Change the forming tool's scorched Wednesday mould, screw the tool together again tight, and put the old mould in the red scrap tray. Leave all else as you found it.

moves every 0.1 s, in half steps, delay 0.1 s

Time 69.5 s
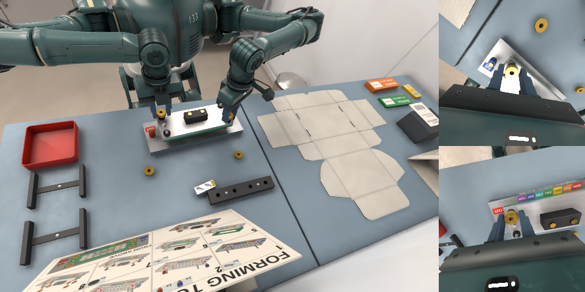C556 R471624357499600500592501540027e398569341 L523623362500600500437500423028e574573416

R502500502500420498500 L500500500500420500500e494480505
R502500502500396498500 L500500500500396500500
R502500502498384496500e503518494 L500500500498388500500
R502500502500378496500 L500500500500382500500
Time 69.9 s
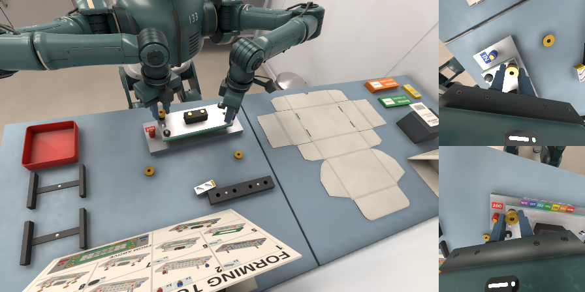C556 R471624357499600500562501578026e398572339 L523623362500600500482500402027e573570417

R502500502500378496500 L500500500500380500500e491474505
R502500502500378496500 L500500498498380498500
R502500502500378496500 L500500498500380498500
R502500502500378496500e503518494 L500500498500380498500e487474508
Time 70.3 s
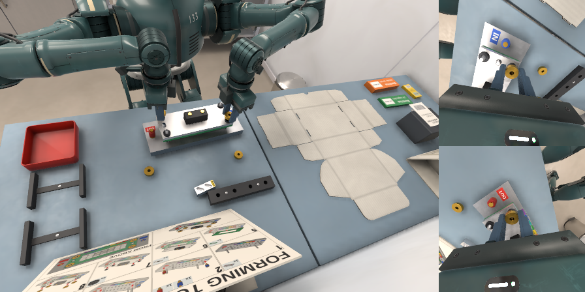C556 R472624357499600500479500598026e399577338 L523623362500600500565500424027e572565418

R504500502500378496500 L500500498498380498500
R504500502500378496500 L500500498498382498500
R504500502500378496500 L500500498498382498500e483468508
R504498502500378496500 L500500498500380498500
